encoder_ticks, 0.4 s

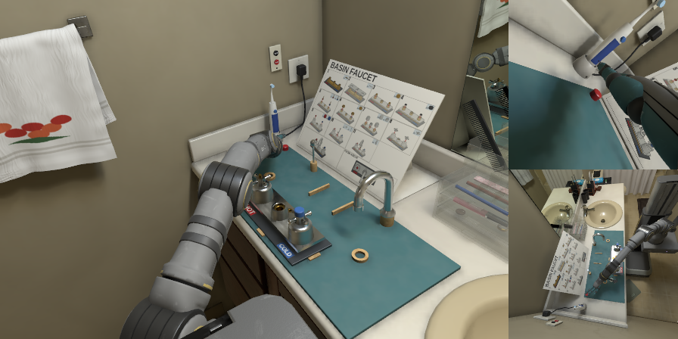R joints 52 62 15 50 -30 15 19, 567 -491 23, 22 -22 -95, 67 -67 31, 25, tips 47 87 63, 22 120 82, 4 129 86. Torso joints 450. Base. Camera -302 -14 630, 77 -35 -54, -47 -87 -11
2636,2749,2214,2618,1704,2223,2266,25,47,87,63,22,120,82,4,129,86,450,0,0,2048

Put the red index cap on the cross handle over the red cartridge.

2637,2758,2213,2617,1704,2211,2262,25,47,87,63,22,121,82,4,129,85,450,0,0,2048
